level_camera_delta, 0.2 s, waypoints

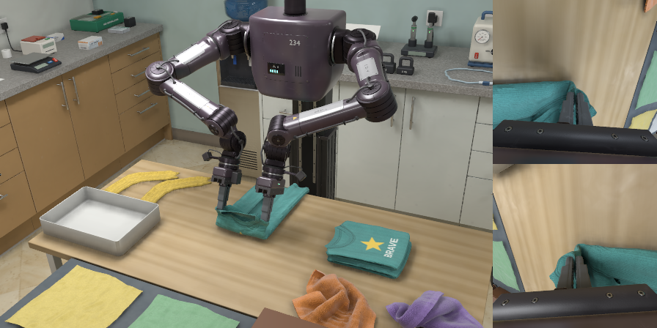R -126 913 1426, -22 88 -42, 40 48 78, 4. L 10 912 1348, -22 88 -42, -40 -48 -78, 4. Base. Camera 985, -2 47 88, 100 5 0

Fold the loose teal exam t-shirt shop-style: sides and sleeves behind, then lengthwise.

R502499504497500502499 L502500505498500501501 B500500500
